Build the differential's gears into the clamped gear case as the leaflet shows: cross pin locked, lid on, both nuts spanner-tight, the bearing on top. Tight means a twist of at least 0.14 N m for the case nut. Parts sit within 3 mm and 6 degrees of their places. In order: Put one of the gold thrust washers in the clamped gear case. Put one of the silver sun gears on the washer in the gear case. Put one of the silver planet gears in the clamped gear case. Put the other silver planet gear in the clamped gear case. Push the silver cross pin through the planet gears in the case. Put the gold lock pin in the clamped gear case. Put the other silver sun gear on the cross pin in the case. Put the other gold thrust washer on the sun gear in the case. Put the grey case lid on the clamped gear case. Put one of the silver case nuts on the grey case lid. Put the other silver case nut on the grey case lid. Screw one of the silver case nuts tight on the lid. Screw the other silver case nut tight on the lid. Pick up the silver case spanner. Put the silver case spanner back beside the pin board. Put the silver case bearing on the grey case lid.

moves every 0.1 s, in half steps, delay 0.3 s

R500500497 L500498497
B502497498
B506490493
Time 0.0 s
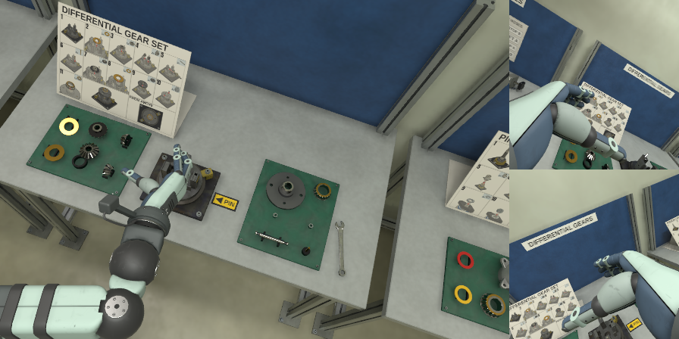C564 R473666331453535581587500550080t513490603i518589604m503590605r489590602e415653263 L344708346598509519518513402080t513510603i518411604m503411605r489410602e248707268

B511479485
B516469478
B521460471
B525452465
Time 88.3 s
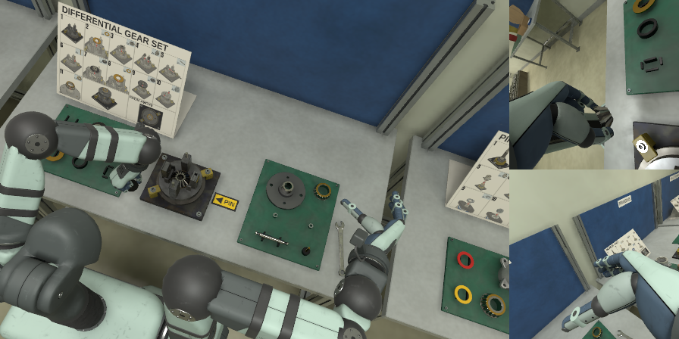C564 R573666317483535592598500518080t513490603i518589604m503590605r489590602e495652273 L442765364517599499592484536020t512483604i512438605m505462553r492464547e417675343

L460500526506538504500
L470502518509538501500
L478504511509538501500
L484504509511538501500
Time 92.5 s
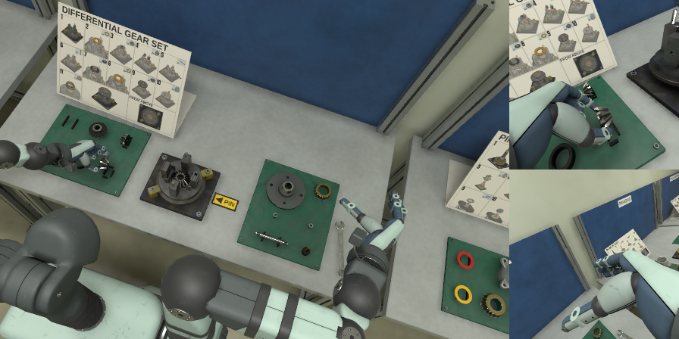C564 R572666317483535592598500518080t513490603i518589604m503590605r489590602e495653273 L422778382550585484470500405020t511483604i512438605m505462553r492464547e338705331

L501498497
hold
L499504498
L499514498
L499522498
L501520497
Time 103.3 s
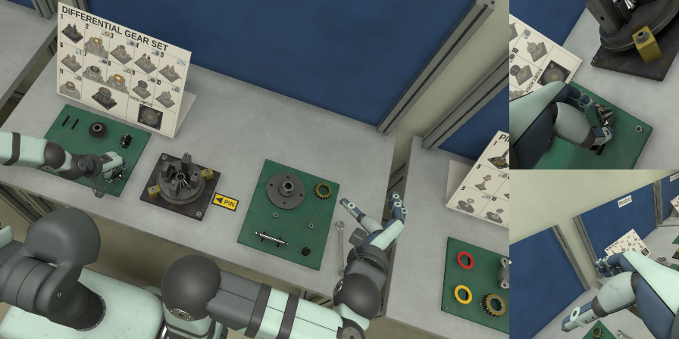C564 R573666317483535592598500518080t513490603i518589604m503590605r489590602e495653273 L432789378504600496440500420020t513483604i513438605m505462552r492464548e363693349

hold
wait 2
L501498497
L503498497
hold
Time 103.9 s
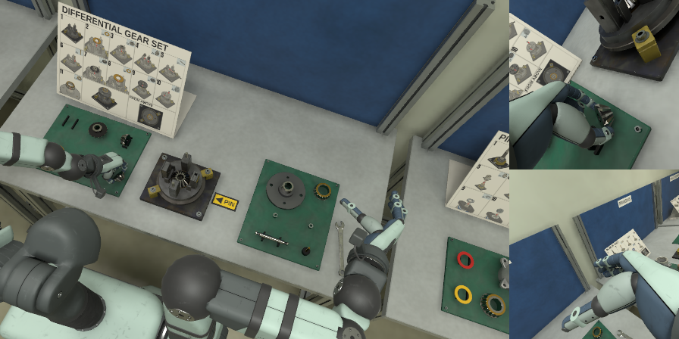C564 R573666317483535592598500518080t513490603i518589604m503590605r489590602e495653273 L432789378504600496440500420020t513483604i513438605m505462552r492464548e363693349

hold
Lt501484497i502516496r500499499
Lt501492499i501508499
Lt500500499i500500501r500501500
Lt500501500i500499500r500501501
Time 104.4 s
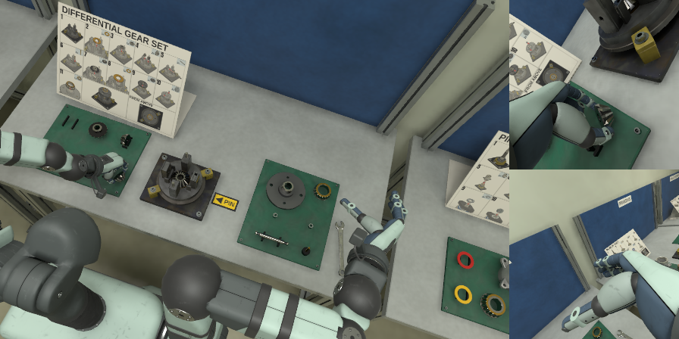C564 R573666317483535592598500518080t513490603i518589604m503590605r489590602e495653273 L432789378504600496440500420020t513483604i513438605m505462552r492464547e364693350

L499498498503500501500
L499498498506500506500t500501500i500500499
L501498497511500513500t500501500i500499500
L503498495515500520500t500504500i500495500m500500501r500500501
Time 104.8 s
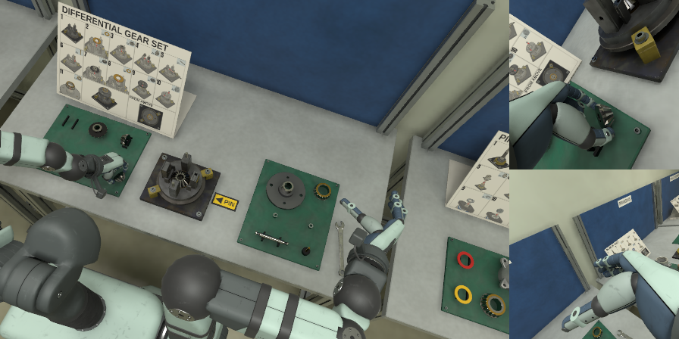C564 R572666317483535592598500518080t513490603i518589604m503590605r489590602e495653273 L432789378504600497440500420024t513486604i513437605m505462552r492465548e364693350

L504498494519500525500t500504500i500495500m500501505r500501504e583470517
L504500494520500529500m500502506r500502505
L506500494523500530500m500501506r500501505
L504500494523500530500m500500505r500500504
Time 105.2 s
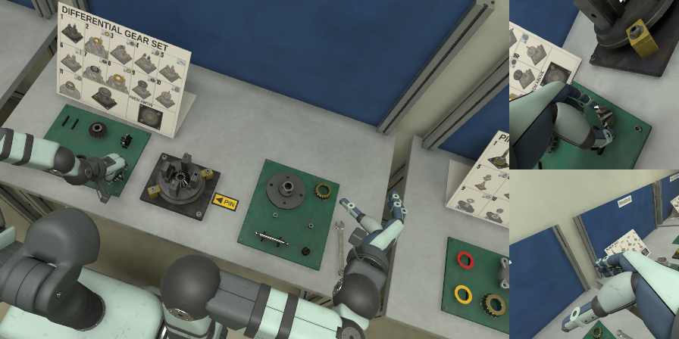C564 R572666317483535592598500518080t513490603i518589604m503590605r489590602e495652273 L432789378491599507440500420028t513488604i513433605m505462554r492465549e375688352

L504500494523500530500m500500504
L503500495523500530500r500500502
L503502495525500530500
L503502495525500530500
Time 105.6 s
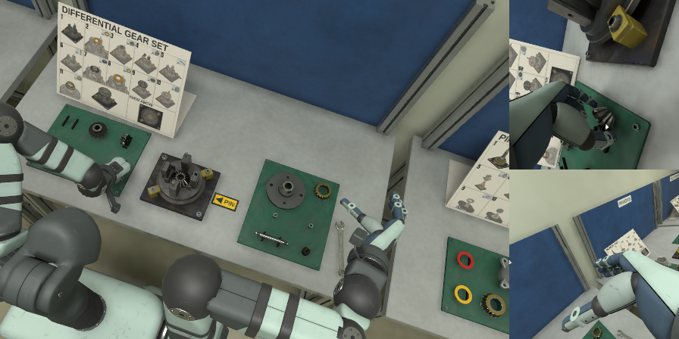C564 R573666317483535592598500518080t513490603i518589604m503590605r489590602e495652273 L433789378469592522440499420030t513490604i513431605m505463561r492466555e403683352

L503502495523500530500
L503502497523498530500e601546467
L503502497521498527500
L501502496518500522500e557546481
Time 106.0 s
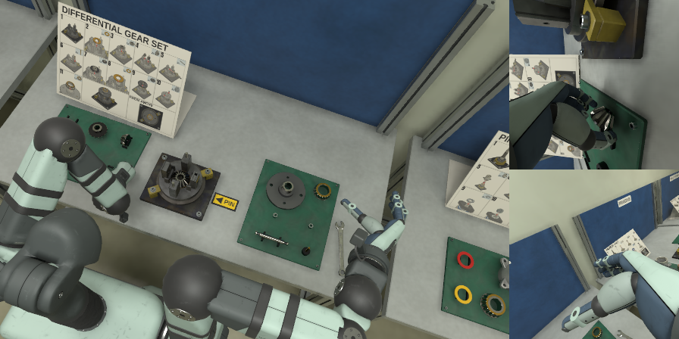C564 R573666317483535592598500518080t513490603i518589604m503590605r489590602e495652273 L433789377450578537440499420030t513490604i513431605m505464562r492466556e431688346

L499500496514500516500e529542499
L497500499508500510500
hold
L497500499
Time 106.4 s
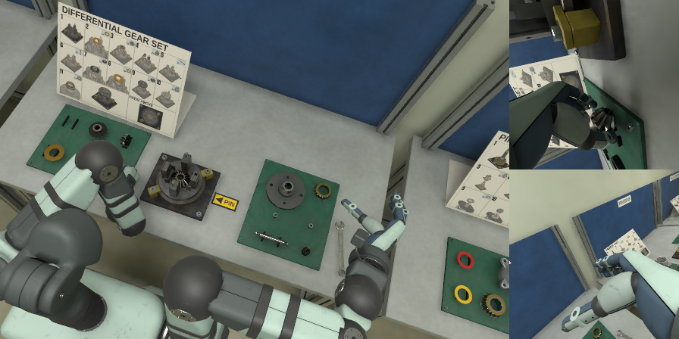C564 R573666317483535592598500518080t513490603i518589604m503590605r489590602e495653273 L433789377437563546441500420030t513490604i513431605m505464562r492466556e444697342

hold
hold
hold
L496500499
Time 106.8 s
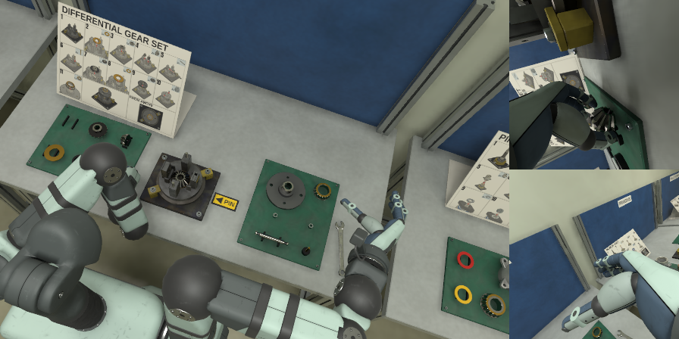C564 R573666317483535592598500518080t513490603i518589604m503590605r489590602e495653273 L433789377437562547440500420030t513490604i513431605m505464562r492466556e444698342

hold
L496500499
hold
hold
hold
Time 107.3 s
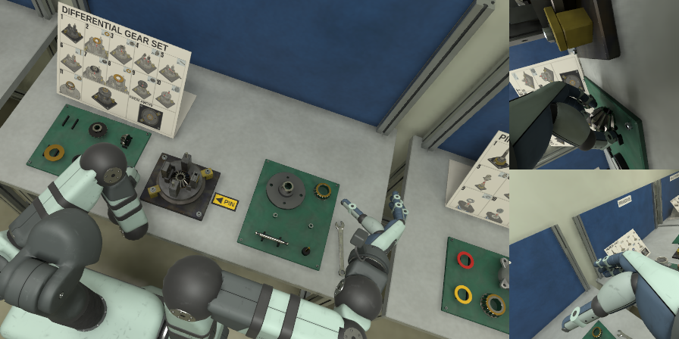C564 R573666317483535592598500518080t513490603i518589604m503590605r489590602e495653273 L433789377437562547440500420030t513490604i513431605m505464562r492466556e444698342

L497500499500498500500t500496500i500504500
L497500497500494500500t500494500i500505500
L497500497500492500500i500505500
L499500498502494499500t500496500i500505500
L499500498502496499500t500496500i500504500
L497500499500498500500t500500501i500501500
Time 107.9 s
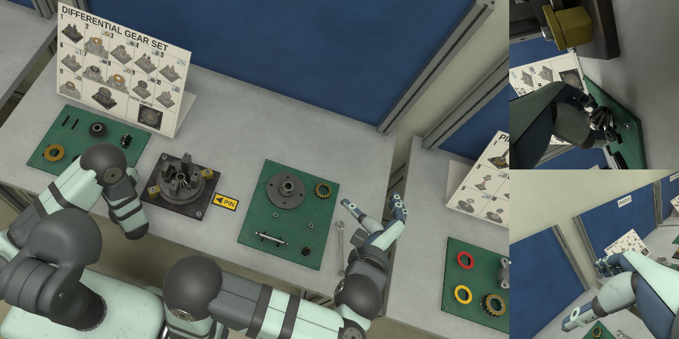C564 R573666317483535592598500518080t513490603i518589604m503590605r489590602e495653273 L433789377435562544444500417023t513485604i513436605m505464562r492466556e444699342

Lt501494499i501506499m500500499r500500499
Lt501487498i502513498m500500497r500500497
Lt501483496i502516496
Lm500500497
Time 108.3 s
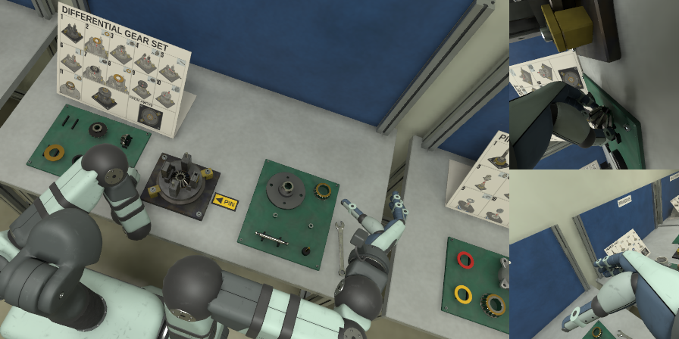C564 R573666317483535592598500518080t513490603i518589604m503590605r489590602e495653273 L433789377434562544445500417022t513485605i512437605m505464562r492466555e445699342

Lt502482496i502517496m500500497r500500498
Lr500500498
Lm500500497r500500498
Lr500500498
L497498499
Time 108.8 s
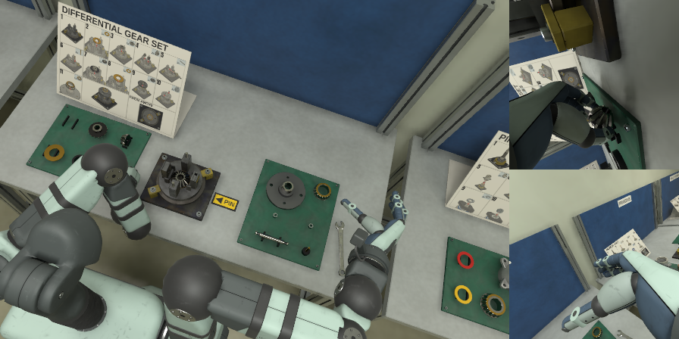C564 R573666317483535592598500518080t513490603i518589604m503590605r489590602e495653273 L433789377434562544445500417020t513484604i513438605m506464556r492466551e445699342

L497492499m500500498r500500498
L497484499
L497480499
L499478498499500498500m500499499r500499498e496474489
L503472497
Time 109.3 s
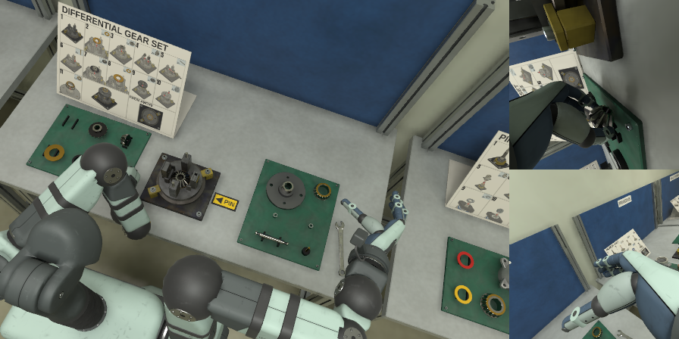C564 R573666317483535592598500518080t513490603i518589604m503590605r489590602e495653273 L433788377434562543445500417020t513484604i513438605m506464554r492466549e444697342

L508460497499498496500
L515442499497496491500e464434480
L520426502494494487500r500499500e449416473
L528418501489490480500e437408462
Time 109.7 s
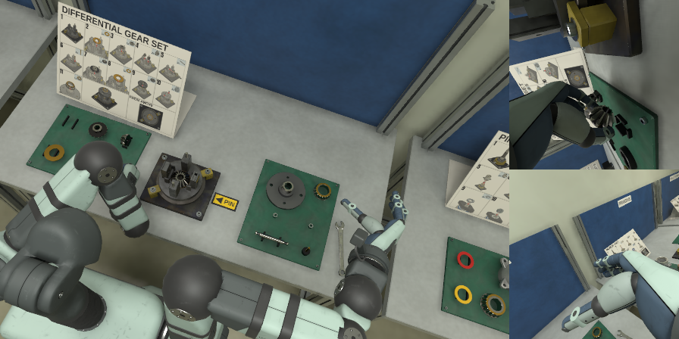C564 R573666317483535592598500518080t513490603i518589604m503590605r489590602e495652273 L434781377436564542445500416020t513484604i513438605m506463553r492465547e442690340

L537422503487488473500e424418468
L540436506485488469500
L537450509483486468500
L537460509483484468500
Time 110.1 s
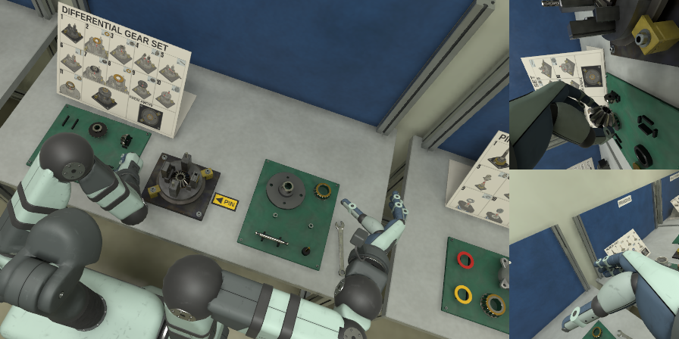C564 R573666317483535592598500518080t513490603i518589604m503590605r489590602e495652273 L442765377444576533452502413020t513484604i513438605m506463553r492464547e429672333

L540466508485484467500
L556474503485486467500
L568486496485488467500
L575504492487490475500
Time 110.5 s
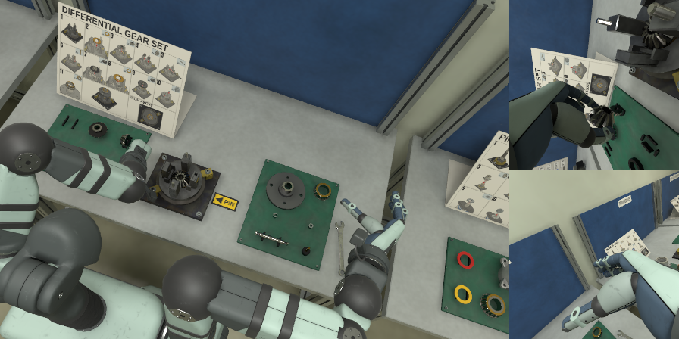C564 R573666318483535592598500518080t513490603i518589604m503590605r489590602e495653273 L450758379459589519461502408020t513484604i513438605m506463553r492464547e417667333

L572516489493492485500
L561518488497496491500
L543512490497498492500
L519506494
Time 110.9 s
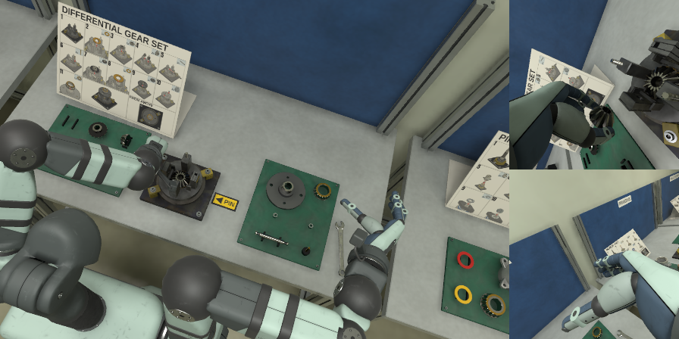C564 R573666317483535592598500518080t513490603i518589604m503590605r489590602e495653273 L465758377475596508468500405020t513484604i513438605m506463553r492464547e420670335

hold
hold
hold
L501504497501498504500
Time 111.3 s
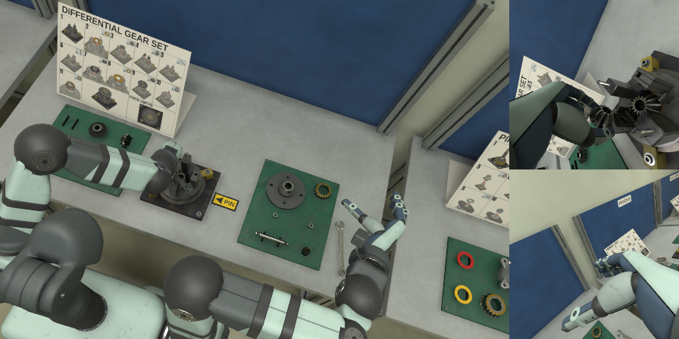C564 R573666317483535592598500518080t513490603i518589604m503590605r489590602e495653273 L472760376478597507469500405020t513484604i513438605m506463553r492464547e424672335

L506510498503496508500
L506516498503498508500
L500520500
L496522499503500501500
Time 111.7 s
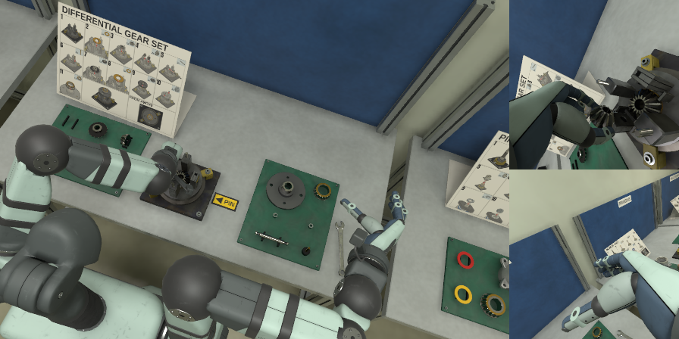C564 R573666317483535592598500518080t513490603i518589604m503590605r489590602e495653273 L472761376475597507470500404020t513484604i513438605m506463553r492464547e427673335

L494524500
L496522499
L496522499
L497518499
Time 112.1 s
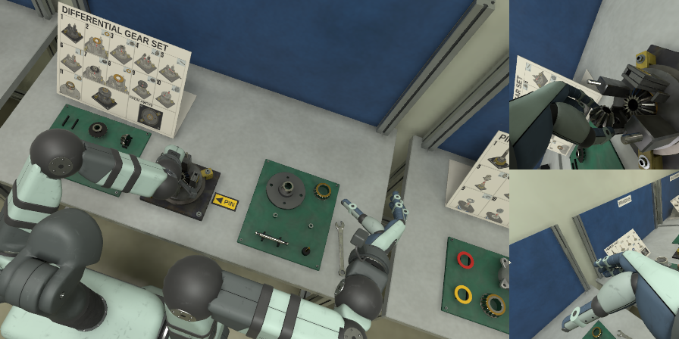C564 R573666317483535592598500518080t513490603i518589604m503590605r489590602e495653273 L472766376473596509471500404020t513484604i513438605m506463553r492464547e430675335

L497514499
L497512499
L497512497
L497508497
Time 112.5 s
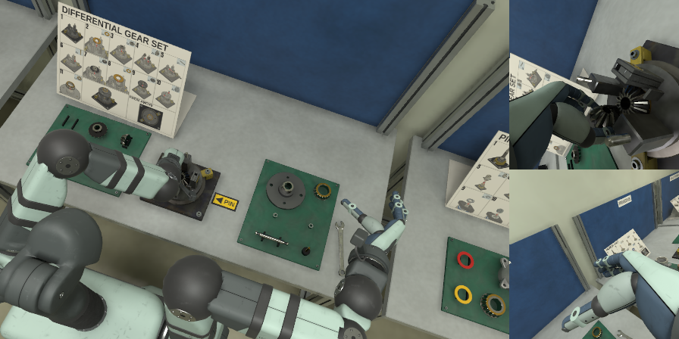C564 R573666317483535592598500518080t513490603i518589604m503590605r489590602e495653273 L472771377473596509471500404020t513484604i513438605m506463553r492464547e432678337

hold
hold
hold
Lt501491499i501508499
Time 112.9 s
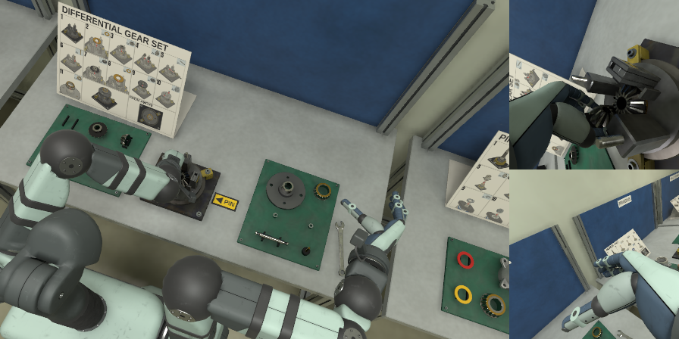C564 R573666317483535592598500518080t513490603i518589604m503590605r489590602e495653273 L472772377473596509471501404020t513484604i513438605m506463553r492464547e433678337

Lt500499500i501500500
Lt500501500i500499500
Li500499500
Lt500500499i500498500
Lt500500499
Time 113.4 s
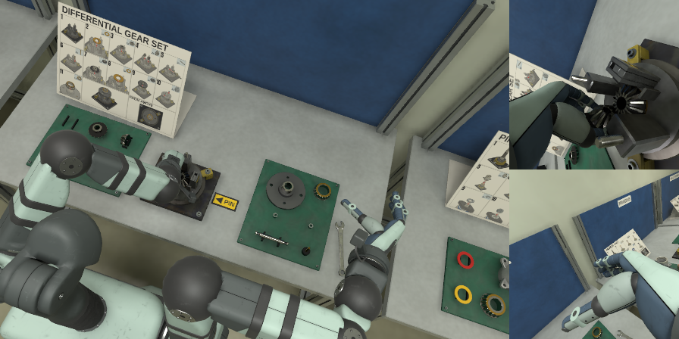C564 R573666317483535592598500518080t513490603i518589604m503590605r489590602e495653273 L472772376473596509471501404023t513486605i513438605m506463553r492464547e433678337

Lt500503500i500495501
Lt500503500i500494500
Li500493501
Lt500501500i500496500m500500502r500501502
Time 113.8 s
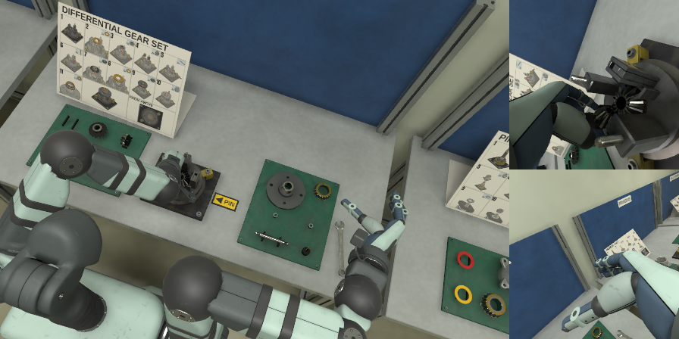C564 R573666317483535592598500518080t513490603i518589604m503590605r489590602e495653273 L472772376473596509471501404023t513486604i513438605m506463553r492464547e433678337

L497492499i500500501m500501503r500501503
L497482499i500502500
L497472497i500501500m500501503r500501503
L497468497m500500504r500501504
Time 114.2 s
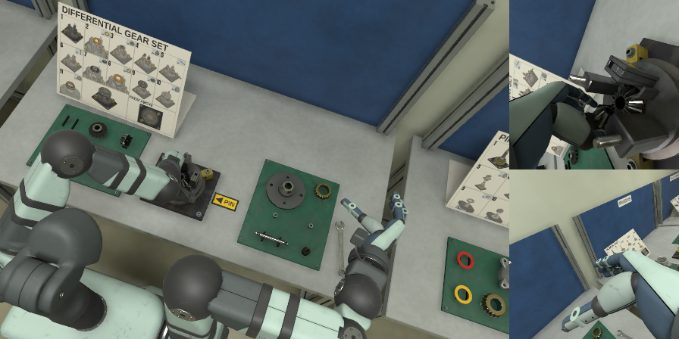C564 R573666317483535592598500518080t513490603i518589604m503590605r489590602e495653273 L472772377473596509471500404029t513489604i513432606m506463555r492465549e432678337

L497460499m500500505r500501504e484484495
L497446499r500500503
L497440499m500500503r500500502
L497444499
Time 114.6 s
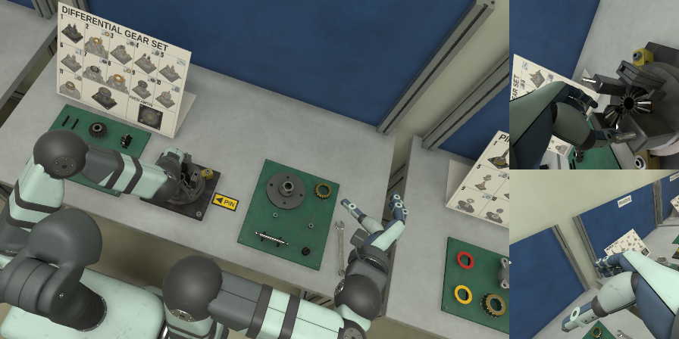C564 R573666317483535592598500518080t513490603i518589604m503590605r489590602e495653273 L472764376473596509471500404028t513489604i513433605m506464560r492466554e430675335

L497460499r500500501
L497480499
hold
hold
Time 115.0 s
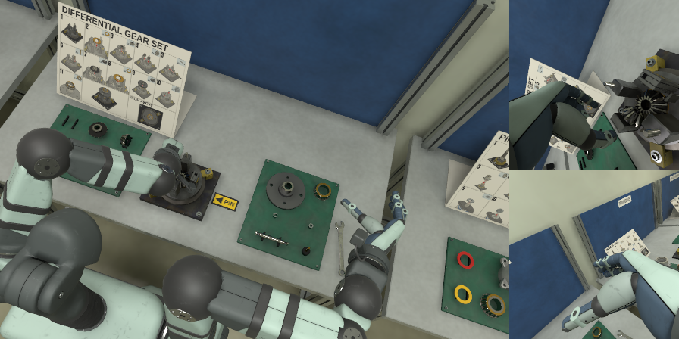C564 R573666317483535592598500518080t513490603i518589604m503590605r489590602e495653273 L472755376473596509470500404028t513489604i513433605m505464562r492466555e426670332

hold
L481498513498500494500t500503500i500497500
L463496527496500489500
L443496544494500483500
